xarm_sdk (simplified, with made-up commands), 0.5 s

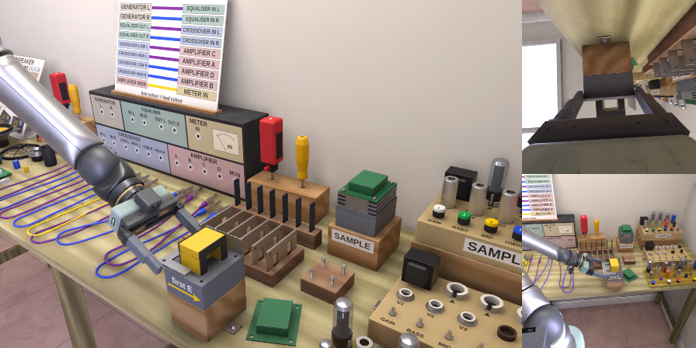R 438 -220 111, 0 -87 -49, 100 0 0, 95. Camera 22 -727 539, 72 56 -41, 61 -79 -3
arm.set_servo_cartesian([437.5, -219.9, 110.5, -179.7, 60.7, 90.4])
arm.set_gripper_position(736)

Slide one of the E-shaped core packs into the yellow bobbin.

arm.set_servo_cartesian([437.5, -219.7, 110.6, -179.7, 60.7, 90.4])
arm.set_gripper_position(839)
